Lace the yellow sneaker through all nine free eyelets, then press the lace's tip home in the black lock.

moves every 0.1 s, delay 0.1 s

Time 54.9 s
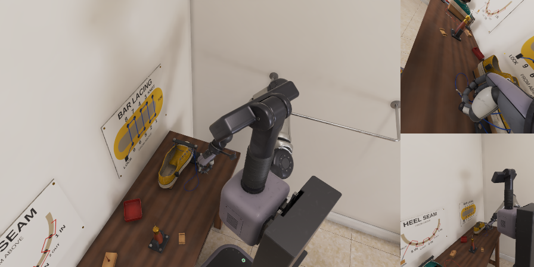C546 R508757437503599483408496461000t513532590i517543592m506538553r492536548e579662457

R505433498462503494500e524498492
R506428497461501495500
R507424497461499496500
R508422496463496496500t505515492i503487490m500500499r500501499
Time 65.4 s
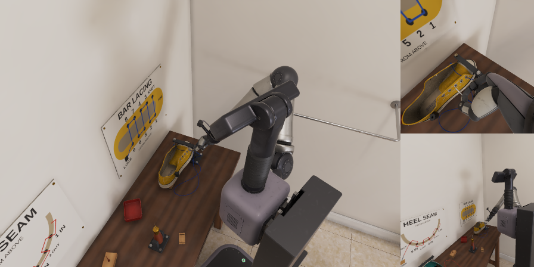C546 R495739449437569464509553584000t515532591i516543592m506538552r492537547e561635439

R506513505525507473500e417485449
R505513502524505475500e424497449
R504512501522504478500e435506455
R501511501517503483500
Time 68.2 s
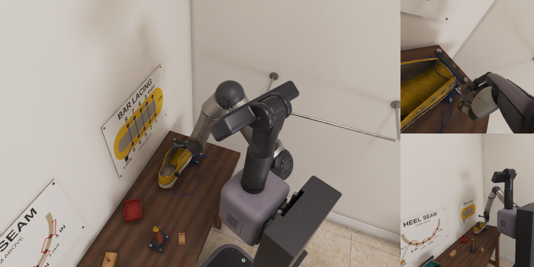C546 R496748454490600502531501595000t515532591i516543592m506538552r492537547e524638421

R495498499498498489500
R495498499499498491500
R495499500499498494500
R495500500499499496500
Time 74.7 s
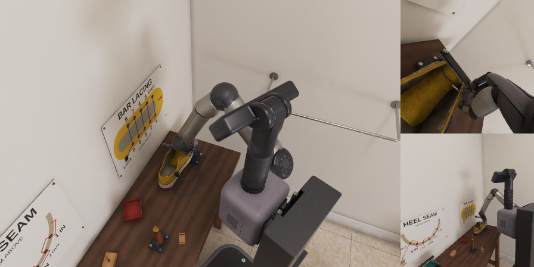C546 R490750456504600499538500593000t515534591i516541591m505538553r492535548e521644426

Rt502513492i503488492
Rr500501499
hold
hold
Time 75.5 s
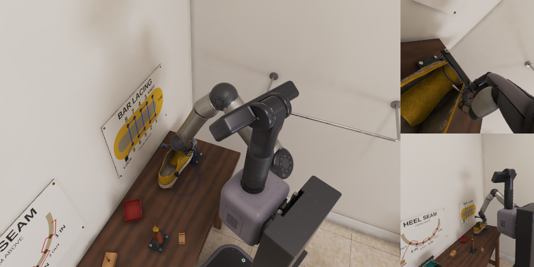C546 R490750456505600499538499593000t515534591i516542591m505538553r492536547e521644426

Rt500493500i499510501m500499505r500499505
Rt500492501i498510501r500499505
Rt500496500i499504500m500500502
Rt500499500i500501500
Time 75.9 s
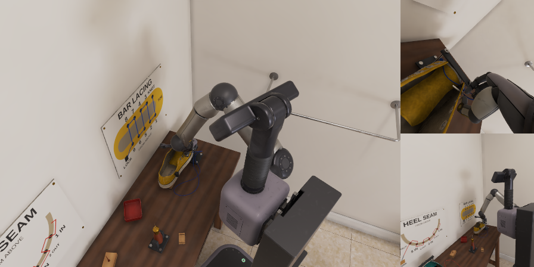C546 R490750456505600499538499593005t514527590i515552592m505536559r492534554e521644426

Rr500500501
Rm500500502
hold
hold
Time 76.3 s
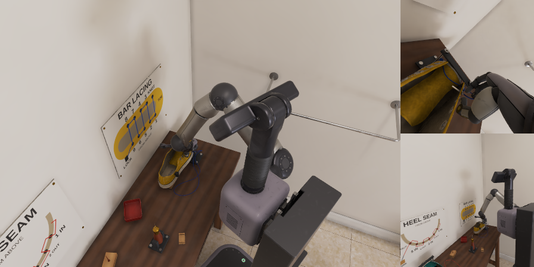C546 R490750456505600499538499593005t514527590i515553592m505536562r492534555e521644426

R500499500
R500495499
R500490499
R500485499
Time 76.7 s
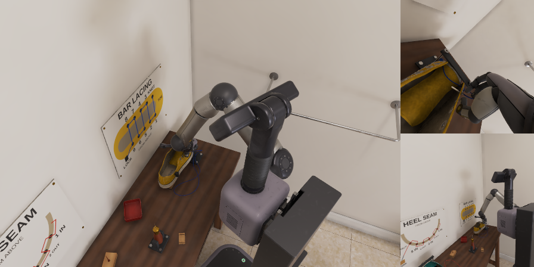C546 R490749456505600499538499593005t514527590i515553592m505536562r492534555e521643426

R499482499499500498500
R495485501496500494500
R490491501492499489500
R486496502488499485500
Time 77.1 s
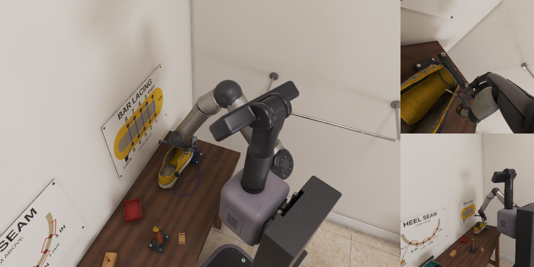C546 R489744456509600496538500593005t514527590i515553592m505536562r492534555e524642428

R485499502487499483500
R487500501488499486500e487521510
R491500500492499490500
R495499499495499494500
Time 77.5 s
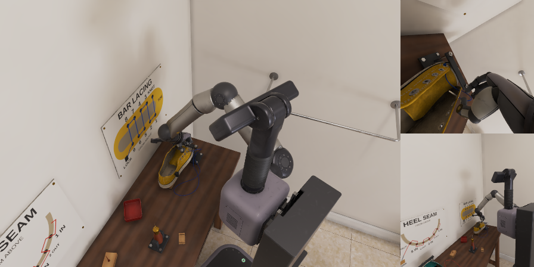C546 R485743456527595482537507593005t514527590i515553592m505536562r492534555e520649432

hold
hold
hold
hold
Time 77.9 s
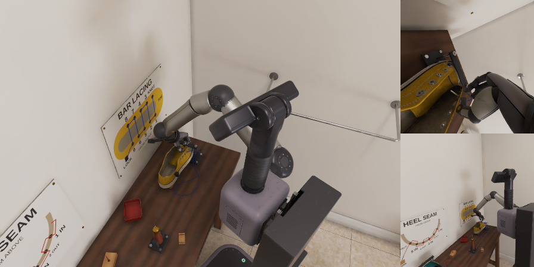C546 R484743456530593479537509593005t514527590i515553592m505536562r492534555e519650432

hold
hold
R498505501501499496500
R496511503500498493500
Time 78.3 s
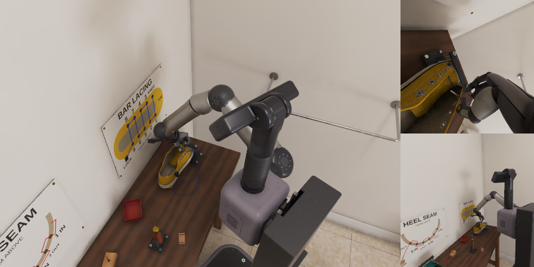C546 R484743456530593479537509593005t514527590i515553592m505536562r492534555e519651432

R497516503500497491500
R500517502500498493500
R503515500500498496500
R505511498500499498500
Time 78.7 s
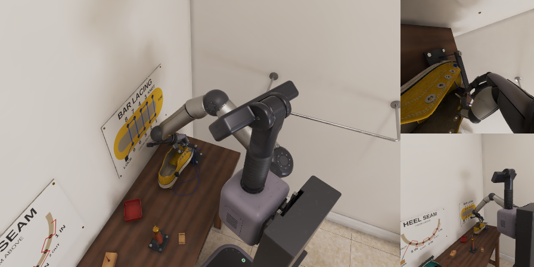C546 R484748457540590480535505594005t514527590i515553592m505536562r492534555e514657433

R504506498
R502503498
hold
Rt500503500i500496500
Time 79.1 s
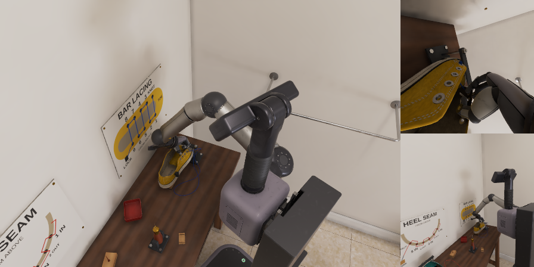C546 R485751457541589480534505594005t514527590i515553592m505536562r492534555e514658433

Rt500504500i500495500
Ri500495500
Rt500503500i501495500
Rt500503500i501495500
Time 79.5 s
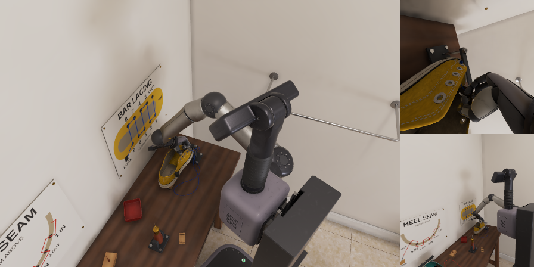C546 R485751457541589480534505594000t515530591i515548592m505536562r492534555e514658433

Rt500503500i501495499
Rt500503500i501495499
Rt500504500i500495499
Rt501504497i501496497
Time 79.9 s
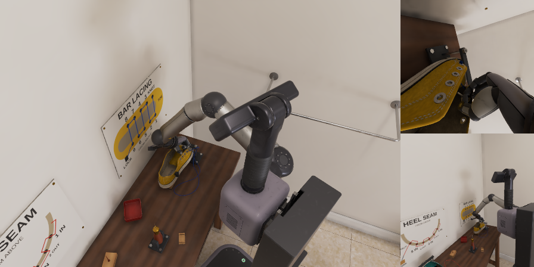C546 R485751457541589480534505594000t515532591i516543592m505536562r492534555e514658433

Rt502514490i502488490m500500498r500500498
Rt504521482i505481482m500500497
Rt504523481i505480481r500500497
Rt504524481i505480482m500500497
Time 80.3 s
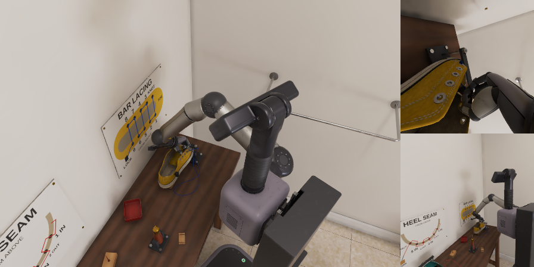C546 R485751457541589480534505594000t515534590i516542590m505536560r492534553e514658433

Rt504522483m500500497r500500498
Rr500500498
Ri505480482m500500497r500500498
Rt504522482r500500498
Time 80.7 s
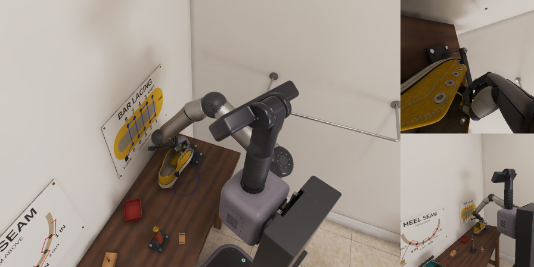C546 R485751457541589480534505594000t515535590i516542591m505536557r492534551e514658433

Rm500500497r500500498
Rr500500498
Rt503518486i504484486m500500498r500501498
Rt502513490i503488490m500500498r500501498
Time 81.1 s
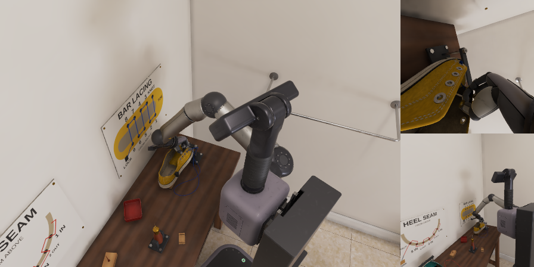C546 R485751457541589480534505594000t515535590i516542591m506536554r492534549e514658433

Rt501509494i502492494m500500498r500501498
Rt500503497i501497497m500500498r500501498
Rt500499499i501501500m500501498
Rm500501501r500501500
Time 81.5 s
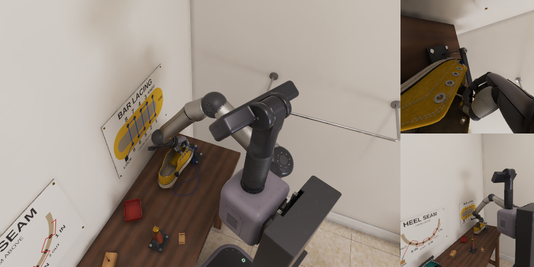C546 R485751457541589480534505594000t514534590i516542590m506536552r492535546e514658433

Rm500501503r500500502
Rm500500504r500499503
Rm500500503r500499503
Rt500497500i499503500m500499504r500499504
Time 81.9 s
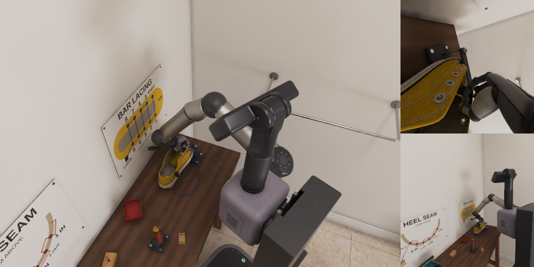C546 R485751457541589480534505594000t514533589i517543591m506537554r492535548e514658433

Rt500493501i499509501m500500505r500499505
Rt500491501i499511501m500500505r500499505
Ri498509501m500500505r500499504
Rt500497500i499504500
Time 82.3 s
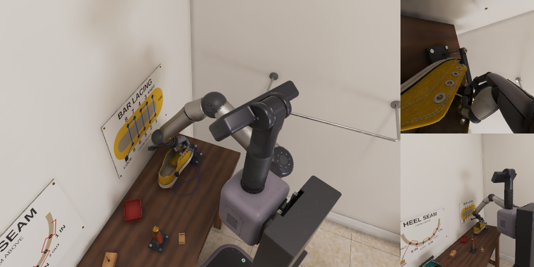C546 R485751457541589480534505594006t514526590i516552592m506537560r492534554e514658433

Ri499501500
hold
Rt500501500i500499500
hold
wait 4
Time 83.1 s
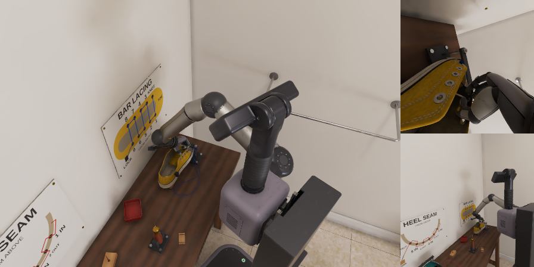C546 R485751457541589480534505594007t514525590i515553592m506537562r492533555e514658433

hold
R499496500500501500500
R497493501499503501500
R497491502496508504500
R497491502493514506500
R498492502491518508500
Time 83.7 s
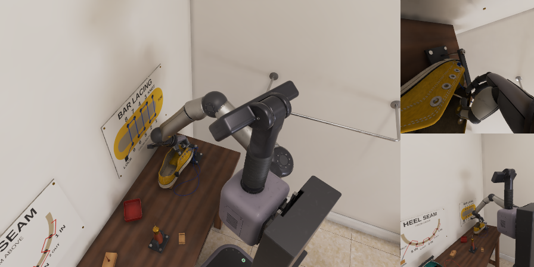C546 R484749457537590476539509592007t514525590i515553592m506537562r492533555e516658435

R498493502490518508500
R499494502492515507500
R500495501494510505500
R500497500497506503500
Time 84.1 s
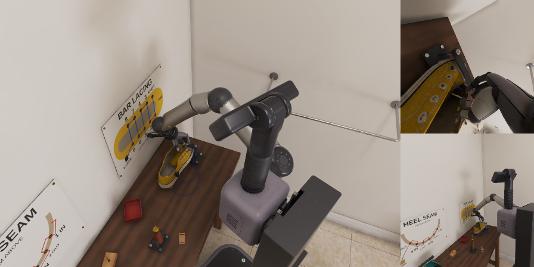C546 R483747458523589460555522580007t514525590i515553592m506537562r492533555e520658440

hold
hold
hold
hold
hold
